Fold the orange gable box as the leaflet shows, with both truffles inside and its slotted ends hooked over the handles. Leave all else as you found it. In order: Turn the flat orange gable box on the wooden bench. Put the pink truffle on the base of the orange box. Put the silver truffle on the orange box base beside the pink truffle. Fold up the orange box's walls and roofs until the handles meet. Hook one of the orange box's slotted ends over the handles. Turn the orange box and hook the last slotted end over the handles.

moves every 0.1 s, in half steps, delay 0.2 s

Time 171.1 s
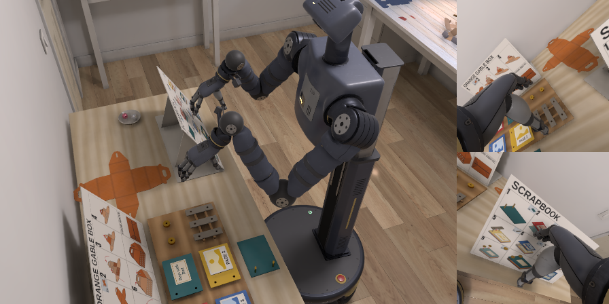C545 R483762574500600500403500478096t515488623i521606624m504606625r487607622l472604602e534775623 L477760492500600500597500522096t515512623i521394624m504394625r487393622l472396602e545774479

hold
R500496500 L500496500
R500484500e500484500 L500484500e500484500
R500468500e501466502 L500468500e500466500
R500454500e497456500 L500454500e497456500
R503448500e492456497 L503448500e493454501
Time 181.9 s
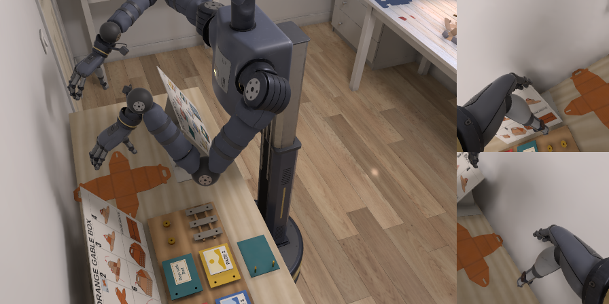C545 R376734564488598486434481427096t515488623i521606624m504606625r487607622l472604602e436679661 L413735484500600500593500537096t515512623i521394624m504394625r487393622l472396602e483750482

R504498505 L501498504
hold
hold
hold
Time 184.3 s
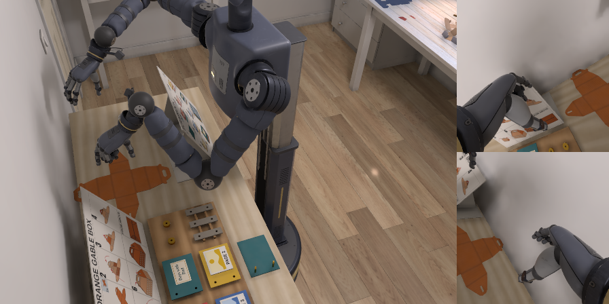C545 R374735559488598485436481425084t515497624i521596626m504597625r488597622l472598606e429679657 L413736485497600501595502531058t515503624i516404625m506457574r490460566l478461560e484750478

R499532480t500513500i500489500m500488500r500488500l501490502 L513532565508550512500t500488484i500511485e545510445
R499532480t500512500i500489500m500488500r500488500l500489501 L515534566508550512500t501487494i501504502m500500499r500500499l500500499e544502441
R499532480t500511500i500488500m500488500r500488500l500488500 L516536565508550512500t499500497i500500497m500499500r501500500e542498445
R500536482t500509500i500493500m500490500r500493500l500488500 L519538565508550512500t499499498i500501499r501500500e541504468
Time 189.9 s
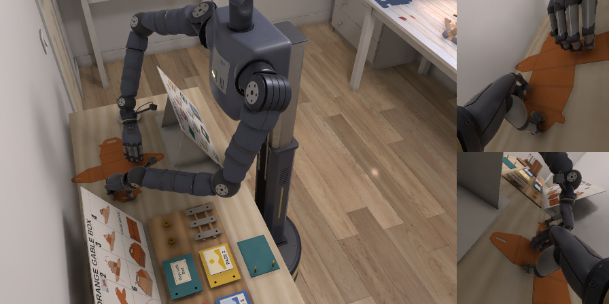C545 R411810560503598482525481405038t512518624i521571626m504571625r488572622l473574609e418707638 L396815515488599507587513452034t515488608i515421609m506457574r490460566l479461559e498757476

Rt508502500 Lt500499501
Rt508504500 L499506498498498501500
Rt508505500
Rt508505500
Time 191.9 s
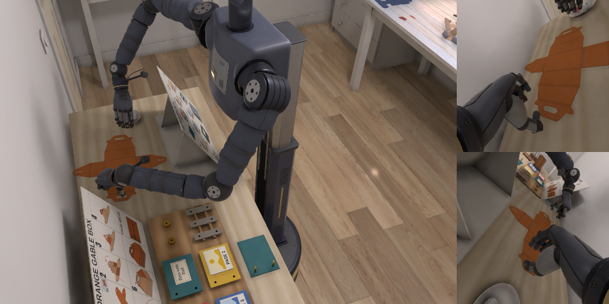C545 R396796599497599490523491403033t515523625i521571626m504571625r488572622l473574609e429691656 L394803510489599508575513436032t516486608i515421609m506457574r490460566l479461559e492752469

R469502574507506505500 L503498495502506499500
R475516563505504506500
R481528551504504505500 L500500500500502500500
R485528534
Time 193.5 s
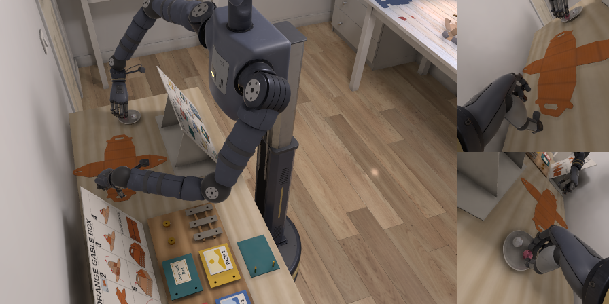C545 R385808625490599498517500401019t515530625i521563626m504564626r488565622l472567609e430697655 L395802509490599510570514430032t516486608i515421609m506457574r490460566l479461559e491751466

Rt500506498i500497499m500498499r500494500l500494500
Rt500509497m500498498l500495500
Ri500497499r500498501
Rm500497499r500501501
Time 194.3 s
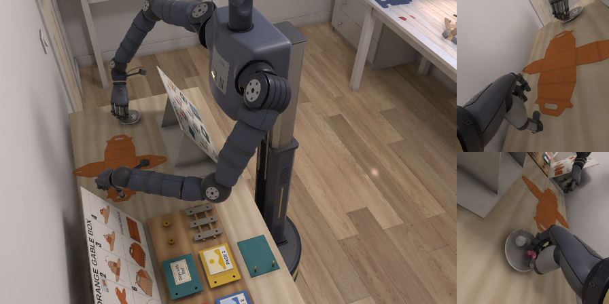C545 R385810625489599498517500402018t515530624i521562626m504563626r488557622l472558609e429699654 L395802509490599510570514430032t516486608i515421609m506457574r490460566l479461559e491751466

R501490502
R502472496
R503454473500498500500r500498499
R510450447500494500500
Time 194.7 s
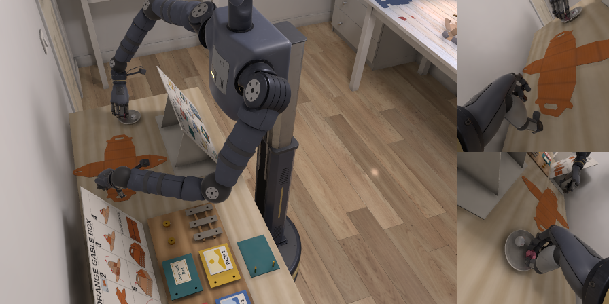C545 R385807624489599498517500401018t515530625i521562626m503563626r488558622l472558609e430697656 L395802509490599510570514430032t516486608i515421609m506457574r490460566l479461559e491751466

R514464424500492500500
R514482409500490500500
R513494402499486498500
R515500400499484498500
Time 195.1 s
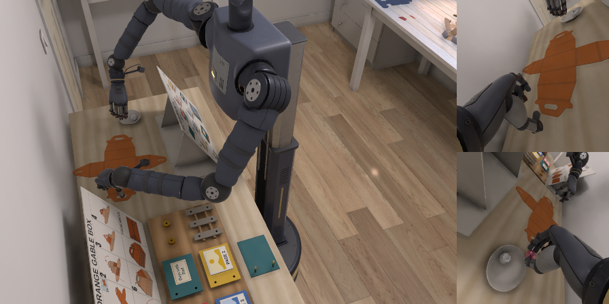C545 R388799612489599498522500402018t515530625i521562626m503563626r488556621l472558609e431692657 L395802509490599510570514430032t516486608i515421609m506457574r490460566l479461559e491751466

R518500401500486500500
R518498401500486500500e455498454
R518498401500486500500e456500448
R515500400500486500500e457504444
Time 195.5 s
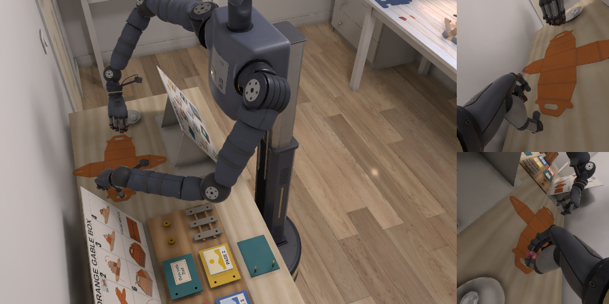C545 R391799590490599496532500405018t515530625i521562626m503563626r488556621l472558609e424693651 L395802509490599510570514430032t516486608i515421609m506457574r490460566l479461559e491751466

R518500401500490500500
R517502403500492500500
R514514412
R513532426
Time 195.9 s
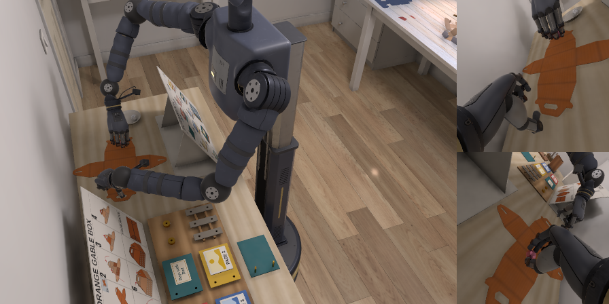C545 R395799565491599496542500409018t515530625i521562626m503563626r488556621l472558609e412694635 L395802509490599510570514430032t516486608i515421609m506457574r490460566l479461559e491751466

R510544450
R505546472
R502534487
R502518496
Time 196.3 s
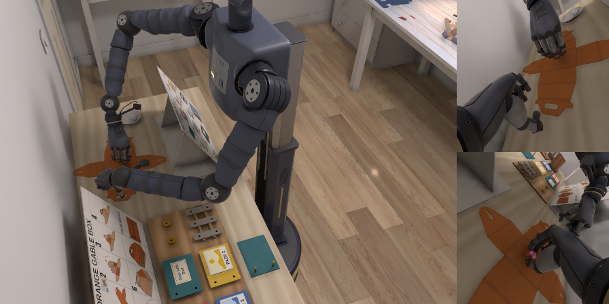C545 R397807554491600496542500409018t515530625i521562626m503563626r488556621l472558609e409699625 L395802509490599510570514430032t516486608i515421609m506457574r490460566l479461559e491751466

R500508500
R500502500
hold
hold
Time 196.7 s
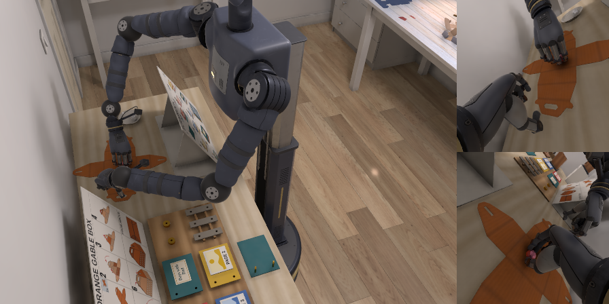C545 R397811553491599496542500409018t515530625i521562626m503563626r488556621l472558609e409703623 L395802509490599510570514430032t516486608i515421609m506457574r490460566l479461559e491751466

R500496500t501505499i499497499m501497499
R500490500t500502500i500499500m500499500 L500500500
R500480500t500499500i500501500m500501500r500501500l500501500
R501470504t500498500i500502500m500502500r500503500l500503500
R500458521t500497500i500504500m500504500r500504500l500504500
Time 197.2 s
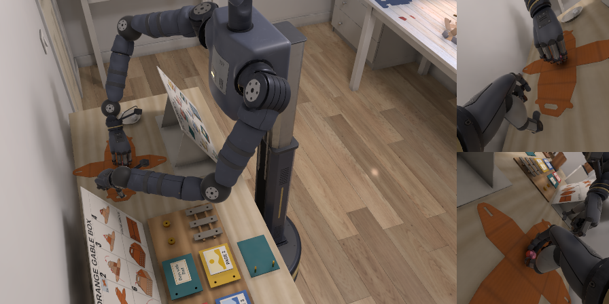C545 R397810553490599496542500409019t515529625i521562626m504563626r488556621l472558609e409702623 L395802509490599510570514430032t516486608i515421609m506457574r490460566l479461559e491751466

R499454545t500496500i500505500m500505500r500505500l500505500
R497466571t500495500i500507500m500506500r500509500l499512500
R499482588500502500500m500504499r500510500l500509500
R500492598500506500500r500509500l500508500
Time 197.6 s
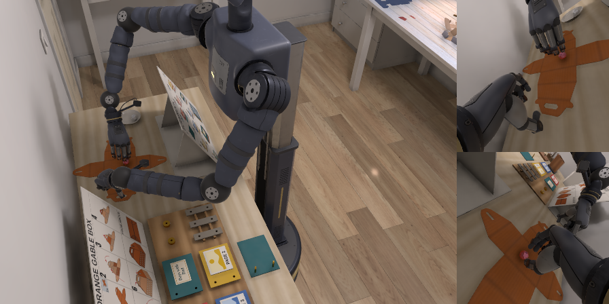C545 R397801557490599496542500409025t515526625i521566626m504567626r488560621l472562609e410695629 L395802509490599510570514430032t516486608i515421609m506457574r490460566l479461559e491751466

R498496599500512500500e554500575
R498498599500516500500
R499498601502518499500
R498498599500520500500
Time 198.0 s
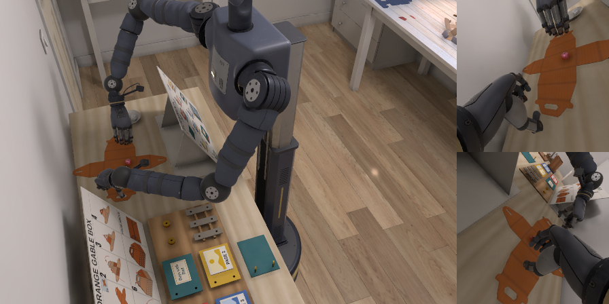C545 R397799581490599496536500407034t515523625i521571626m504571625r488571621l472573609e422693649 L395802509490599510570514430032t516486608i515421609m506457574r490460566l479461559e491751466

R498500599500520500500
R497500600500518500500
R498500599500514500500
R499506585
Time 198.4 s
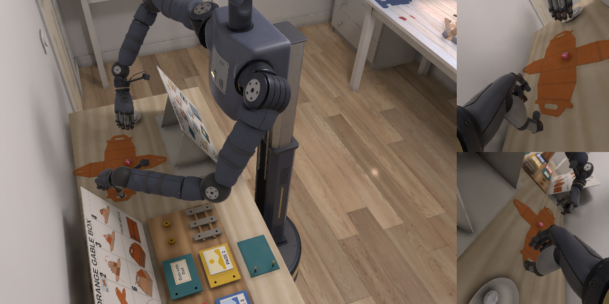C545 R396798600490599497523500403034t515523625i521571626m504571625r488572621l472573609e431691658 L395802509490599510570514430032t516486608i515421609m506457574r490460566l479461559e491751466

R499512567
R498514547502500499500
R498512528
R500506513
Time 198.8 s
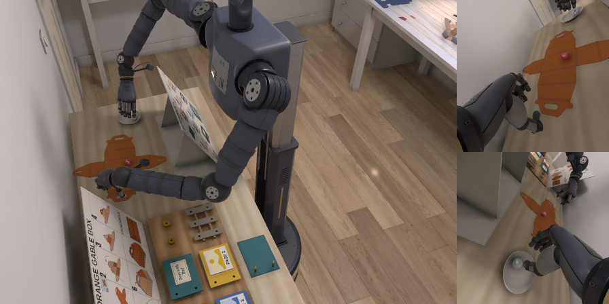C545 R396799619489599498517499402034t515523625i521571626m504571625r488572621l472573609e438690663 L395802509490599510570514430032t516486608i515421609m506457574r490460566l479461559e491751466

R501502504
hold
hold
R499514496t500507499i500494499m500496500r500496500l501495500
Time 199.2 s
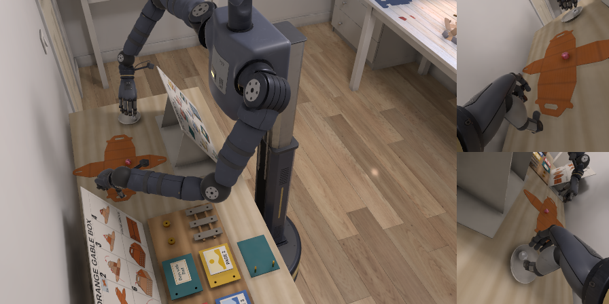C545 R396801623490599498517500402034t515523625i521571626m504571625r488572621l472573609e438691663 L395802509490599510570514430032t516486608i515421609m506457574r490460566l479461559e491751466

R498526494t500508499m500495500
R497530497t500507500i500494500r500496500l500495500
R500528500t500504500i500496500m500495500r500496500l500495500
R503524500t500503500i500496500m500495500r500496500l500495500
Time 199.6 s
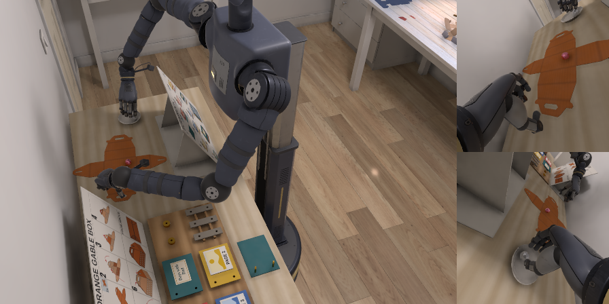C545 R395804623490599498517500402025t515527624i521567625m504568625r488569621l473569609e436693661 L395802509490599510570514430032t516486608i515421609m506457574r490460566l479461559e491751466

R502522499t500504500i500495500m500495500r500496500l500495500
R500514500t500499500i499500500m500495500r500496500l500495500
Rt500505499i500499500m501499500r500494500
Rt501507498m501499499
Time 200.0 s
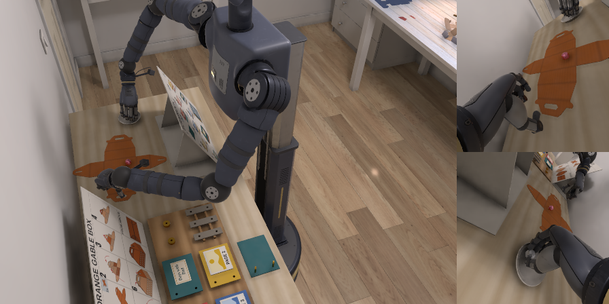C545 R395809623490599498517500401019t515530625i521563625m504564626r488564621l472564609e434696659 L395802509490599510570514430032t516486608i515421609m506457574r490460566l479461559e491751466

hold
Rt501508498
Rm500497499
hold
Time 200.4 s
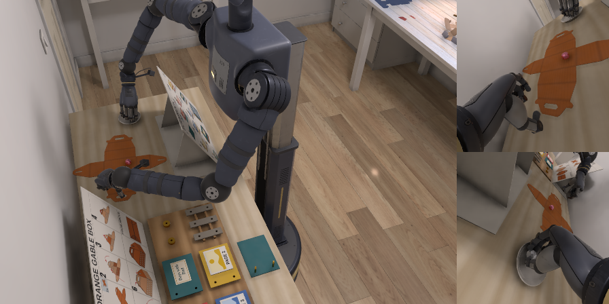C545 R395810623490599498517500401018t515530625i521562625m504564626r488558621l472560609e434696659 L395802509490599510570514430032t516486608i515421609m506457574r490460566l479461559e491751466

hold
R502488499
R499470493
R495454473500498500500t500505499i500498499
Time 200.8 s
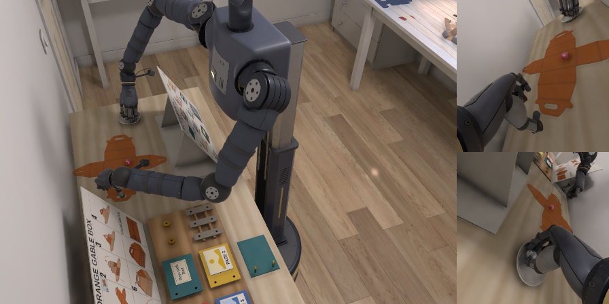C545 R395810623490599498517500402018t515531624i521562626m504565626r488558621l472560609e434696659 L395802509490599510570514430032t516486608i515421609m506457574r490460566l479461559e491751466

R494450447500494500500
R490464424500492500500
R487484411500490500500e464496473
R488494403500486500500
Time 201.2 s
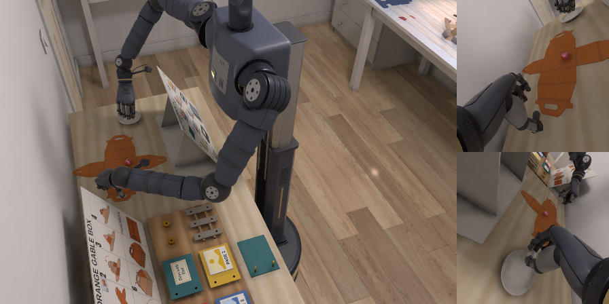C545 R394800614490599498520500402018t516531624i521563625m504565626r488558621l472560609e435692661 L395802509490599510570514430032t516486608i515421609m506457574r490460566l479461559e491751466

R485498400500486500500
R486500401500486500500
R486498401500486500500
R488498400500486500500
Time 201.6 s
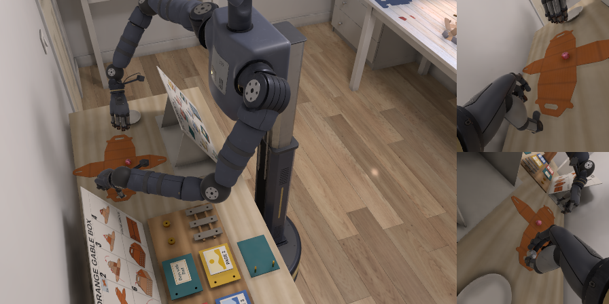C545 R391799593490599497530500405018t516531624i521563625m504565626r488558621l472560609e426692653 L395802509490599510570514430032t516486608i515421609m506457574r490460566l479461559e491751466

R489500401498486501500
R486500401498490501500
R486502404500492500500
R488516413
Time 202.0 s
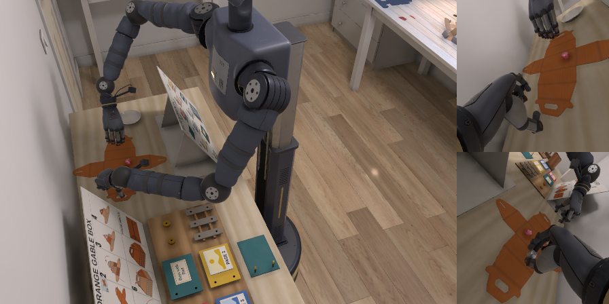C545 R389799571490599496540500408018t516531624i521563625m504565626r488558621l472560609e415695639 L395802509490599510570514430032t516486608i515421609m506457574r490460566l479461559e491751466

R493532427
R495542451
R497544471
R500534487
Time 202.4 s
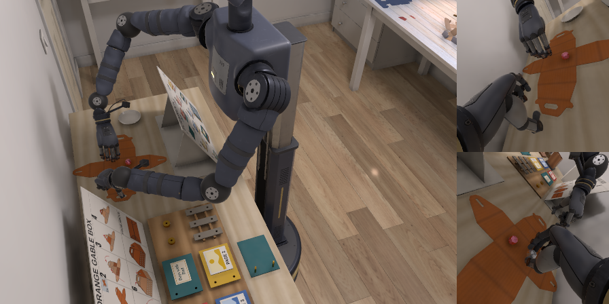C545 R386804553491600496542500409018t516531624i521563625m504565626r488558621l472560609e408700624 L395802509490599510570514430032t516486608i515421609m506457574r490460566l479461559e491751466

R500520497
R500508500
hold
hold
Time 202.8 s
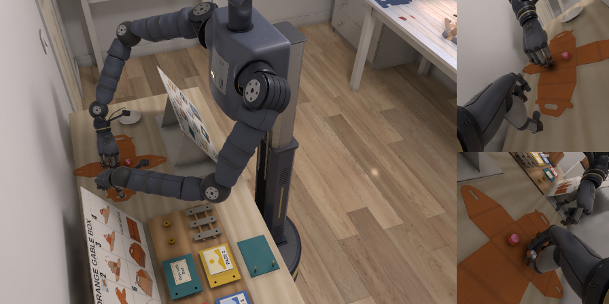C545 R386811551491599496542500409018t516531624i521563625m504565626r488558621l472560609e408706618 L395802509490599510570514430032t516486608i515421609m506457574r490460566l479461559e491751466

hold
R498496501t499503499
R500492500t500501500i500499500m500499500
R500484500t500499500i500501500m500501500r500501500l500501500
R500474503t500498500i500503500m500502500r500503500l500503500
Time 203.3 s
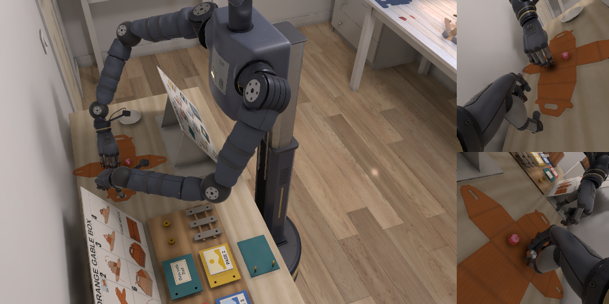C545 R386810551491599496542500409018t516531624i521563625m504565626r488558621l472560609e408706619 L395802509490599510570514430032t516486608i515421609m506457574r490460566l479461559e491751466

R499458511t500497500i500504500m500504500r500504500l500504500
R498446520t500496500i500505500m500505500r500505500l500505500
R498454525t500494500i500505500m500505500r500510500l500509500
R499474527i500504500m500503499r500509500l500509500
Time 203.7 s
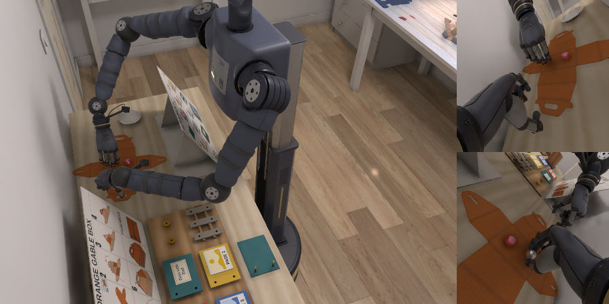C545 R386803552490599496542500409024t515528625i521566625m504568626r488561621l472563609e408699623 L395802509490599510570514430032t516486608i515421609m506457574r490460566l479461559e491751466

R500488518m500501499l500507500
hold
hold
hold
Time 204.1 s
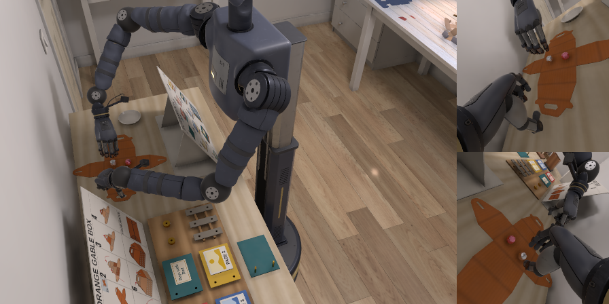C545 R386798557490599496542500409033t515523624i522570625m504571625r488570621l472572609e409696627 L395802509490599510570514430032t516486608i515421609m506457574r490460566l479461559e491751466

Rt500499500i500502500m500499500
Rt499492501i498511502m500492496r500495498l501499500
Rt499479502i496523502m501478479r501481487l503486495
Rt500473500i495526499m502473459r502470467l506469480
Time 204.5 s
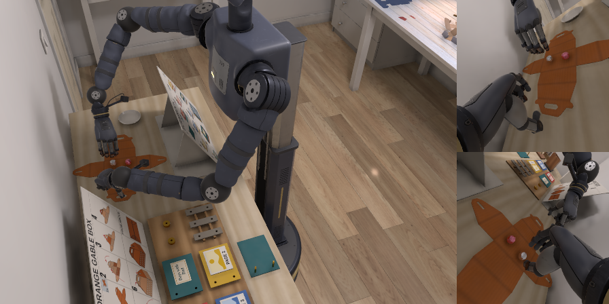C545 R386798557491599496542500409033t515523624i522571625m504571625r488571621l472573609e409696627 L395802509490599510570514430032t516486608i515421609m506457574r490460566l479461559e491751466

Rt501473497i496523496m502481459r502475453l506468462
Ri497514496r501490462l502481458
Rm501500488r501499478l502495473
Rm500501494
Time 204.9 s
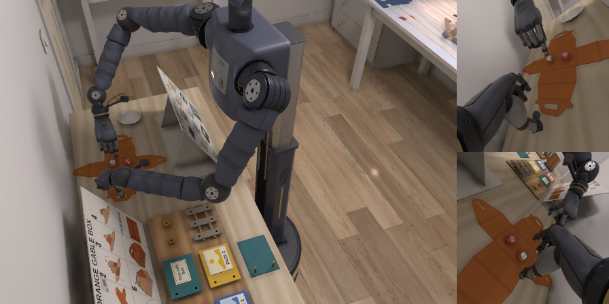C545 R386798557491599496542500409059t515497625i517598626m506543587r489541589l477543590e409696627 L395802509490599510570514430032t516486608i515421609m506457574r490460566l479461559e491751466

Rr500499497
Rr500500498l501500498
R500500503500502500500t500510501i500489502l500501497
R497500515499508498500t500516501i500483500
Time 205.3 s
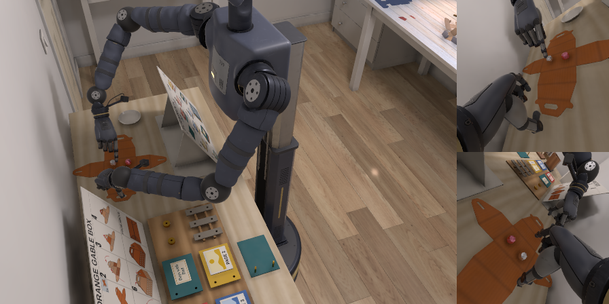C545 R386798557491599496542500409072t515488623i515606624m506543574r490540568l479538563e409696627 L395802509490599510570514430032t516486608i515421609m506457574r490460566l479461559e491751466

R496500530497516497500t500515498i500484497 L500500500500502500500
R494500542495524497500t500512493i500488489 L501502502
R492500549493528495500t500512486i500491487 L500502503500504500500
R493502551493528495500t500509486i500496492 L501502502
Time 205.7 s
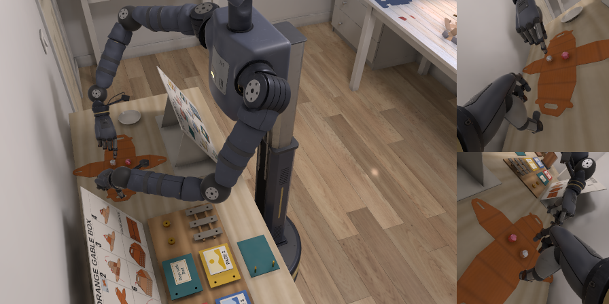C545 R385798560491600495536499407050t515502624i515590624m506544574r490540566l479539560e410696630 L395802509490599510570514430032t516486608i515421609m506457574r490460566l479461559e490751466

R492504546495528497500t500505491i500497493 L500502500500502500500
R494506545496526495500t499502499i500497498r500500499 L500506500500502500500
R492506543496524495500t500499501i500499499r500500499 L500508500500504500500
R491510542496524495500t500500499i500500499r500500501 L500508500
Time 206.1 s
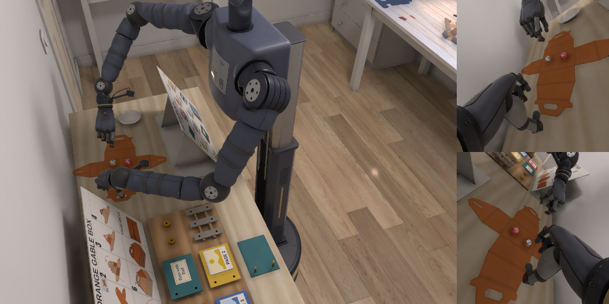C545 R383798570493599492515493401033t516514609i515581612m506544574r490540566l479539560e416697640 L395803509491599510568514428032t516486608i515421609m506457574r490460566l479461559e490751466

R494512539495522497500r500500501 L500508500500502500500
R496512538495520497500 L500510500
R496512535497518497500 L501510502500502500500
R496514532497518497500 L501510502
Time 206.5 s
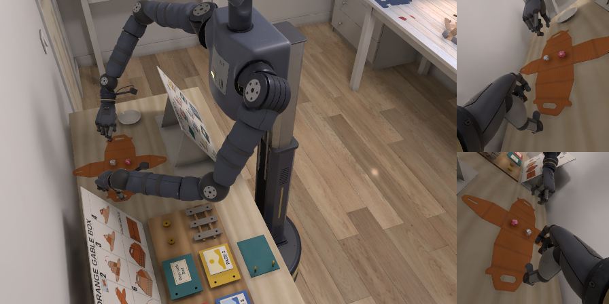C545 R382800579495599490497490401032t515514609i515579609m506544574r490540566l479539560e421699647 L395805509491599510567514427032t516486608i515421609m506457574r490460566l479461559e489750466

R495520531497518497500 L500514500501502502500
R495530531497516497500 L500520500
R497540527496514498500 L500524500500502500500
R497546518497510500500 L500526500
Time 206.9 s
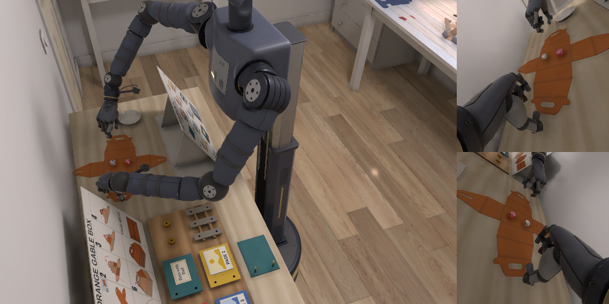C545 R381803587496599488483488402032t515514608i515580609m506544574r490540566l479539560e425701650 L395807509491599511566514426032t516486608i515421609m506457574r490460566l479461559e489750467

R499546511499506498500 L500526500
R500534506500504500500 L502524499
R500520500 L502518499
L500510500
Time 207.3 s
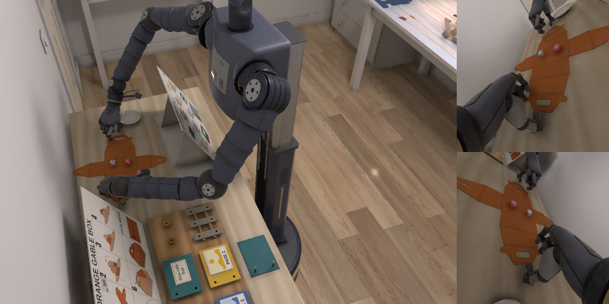C545 R380813591497599486475486404032t515514608i515580609m506544574r490540566l479539560e427708649 L395813510491599511565514425032t516486608i515421609m506457574r490460566l479461559e488751469

R502504499
hold
hold
R501502492 L498504507
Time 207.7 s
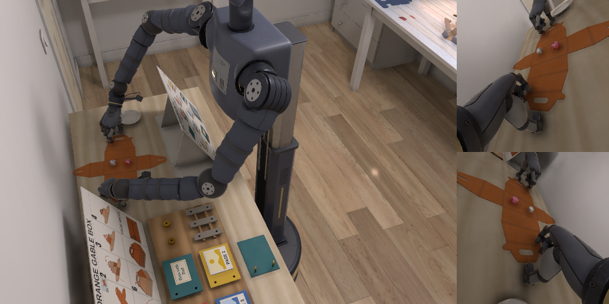C545 R380815591496599487474486404032t515515608i515580609m506544574r490540566l479539560e427710648 L395815509491599511565514425032t516486608i515421609m506457574r490460566l479461559e487750470

R501502486t501499501 L498504513
R501502489 L499504511t500500501
hold
Rt502501501
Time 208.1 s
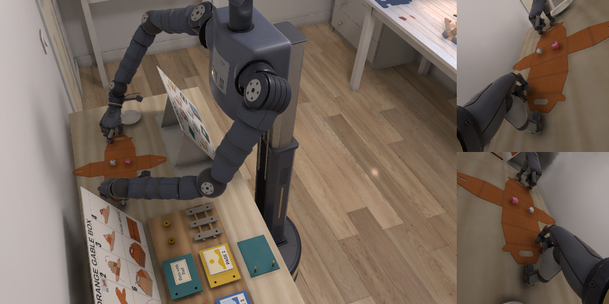C545 R380815591496599487474487404033t515514608i515580609m506544574r490540566l479539560e427710648 L395815510491599510565514425033t515486608i515421609m506457574r490460566l479461559e487750471

hold
L500504506t502498500
R500500494t502502500 L500502506
R500496494 L498498504
R502492496 L501492504t503498500
R502488496 L501488504
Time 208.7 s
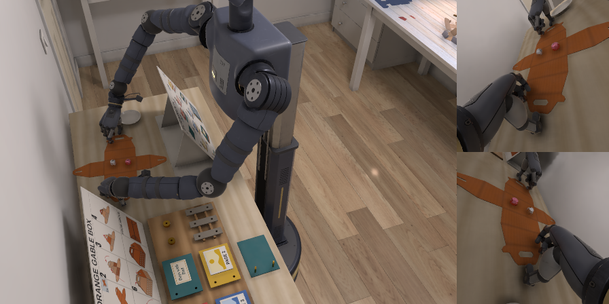C545 R380815590496599487474487404034t515513609i515580609m506544574r490540566l479539560e427710648 L395815511491599510565514425033t514487609i515421609m506457574r490460566l479461559e487751471

Rt502503499 L500490503t503497499
R502492496 L501494502
R500496500 L500496497
R498500504t502503499 L500500494t502497499
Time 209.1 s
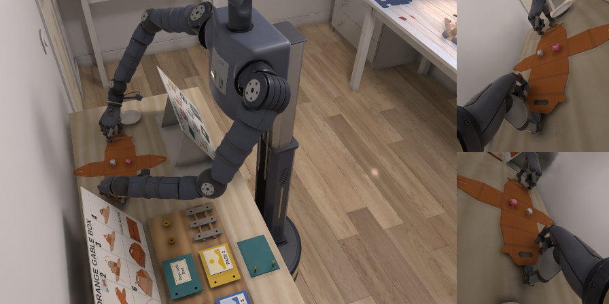C545 R380813591496599487474486404034t515513609i515580609m506544574r490540566l479539560e427709649 L395813511491599510565514425033t515487609i515421609m506457574r490460566l479461559e487751470

R500508506t502503499 L500508494
R500512503 L502514496
R500510500t499500500 L503512500t499501500
R500508497t499499500 L500506503
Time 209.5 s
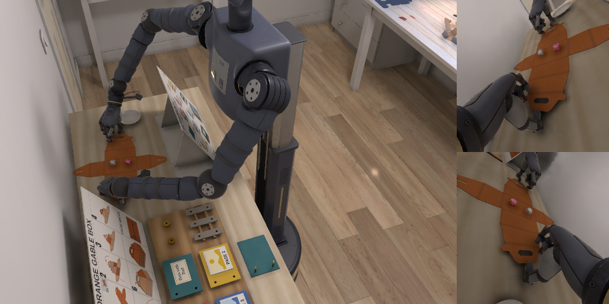C545 R380814591496599486474486404031t517516608i515580609m506544574r490540566l479539560e427709649 L395814510491599511565514425031t517484608i515421609m506457574r490460566l479461559e488751470

Rt498498500 Lt499502500
Lt499501501
hold
Rt499499501
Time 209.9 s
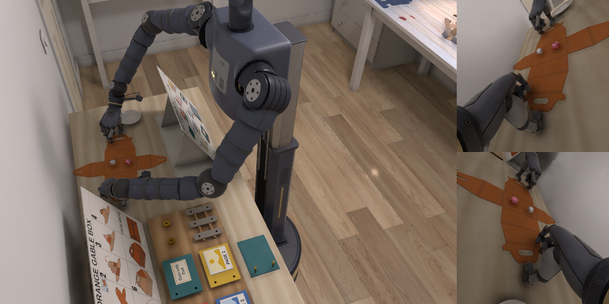C545 R380815591496599487474486404032t516515608i515580609m506544574r490540566l479539560e427710648 L395815510491599511565514425032t516485608i515421609m506457574r490460566l479461559e487751470

hold
R500502497 L500504503
R502502493t499499501 L499504508t499501501
R501502492 L499504508
L501504507
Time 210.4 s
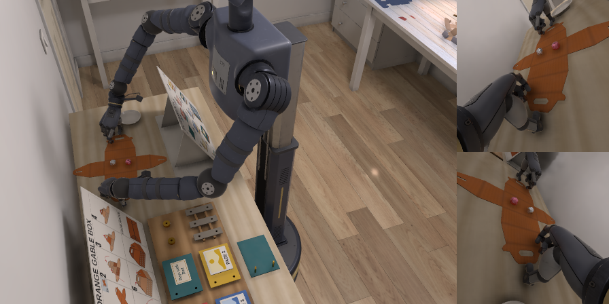C545 R380815591496599487474486404032t515514608i515580609m506544574r490540566l479539560e427710648 L395815510491599510565514425032t516486608i515421609m506457574r490460566l479461559e487751471

R500500494499498498500t501501501 L500500506
R500496494 L498496504t502499500
R500492494 L498492504
R502488496t502502499 L500490503
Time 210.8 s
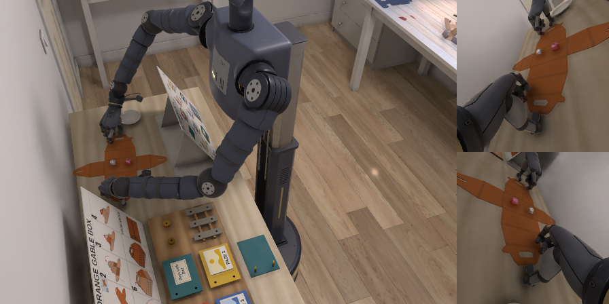C545 R380815590496599487474486404034t514513609i515580609m506544574r490540566l479539560e427710648 L395815511491599510565514425033t513487609i515421609m506457574r490460566l479461559e487751471

R502490496 L500490503t503498499
R502494496t502503499
Rt502503498 Lt503497498
R500498494
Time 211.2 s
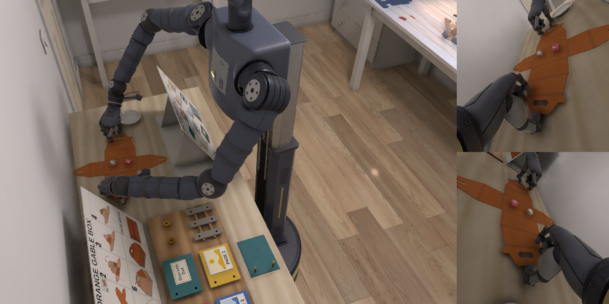C545 R380813590496599487475486404034t514513609i515580609m506544574r490540566l479539560e427708648 L395813511491599510565514425034t514487609i515421609m506457574r490460566l479461559e488751470

Rt503503498 L500498506
hold
Rt503503499 Lt503497499
Rt503503499
